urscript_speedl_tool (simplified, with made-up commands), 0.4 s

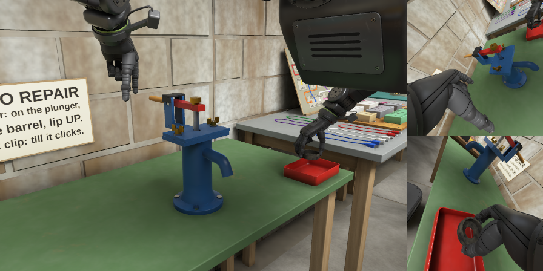R 343 337 963, -1 100 1, -99 -1 -12, 53, tips 13 8 105, 19 76 107, 5 72 105, -9 36 47, -18 35 43. L -148 83 623, -1 100 0, 4 0 -100, 61, tips 13 11 103, 13 -89 104, 6 -36 62, -8 -34 55, -18 -33 50. Base. Camera 414, -1 27 96, 100 2 0

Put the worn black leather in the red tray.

right: speedl(in_tool([0.001, -0.004, 0.010, 0.00, 0.00, 0.00]), a=5)
right: rq_move(133)
right: set_thumb([0.000, 0.000, 0.000])
right: set_index([0.000, 0.000, 0.000])
right: set_middle([0.000, 0.000, 0.000])
right: set_ring([0.000, 0.000, 0.000])
right: set_little([0.000, 0.000, 0.000])
left: speedl(in_tool([0.000, 0.000, 0.000, 0.00, 0.00, 0.00]), a=5)
left: rq_move(63)
left: set_thumb([0.000, 0.000, 0.000])
left: set_index([0.000, 0.000, 0.000])
left: set_middle([0.000, 0.000, 0.000])
left: set_ring([0.000, 0.000, 0.000])
left: set_little([0.000, 0.000, 0.000])
set_base([0.000, 0.000, 0.000])
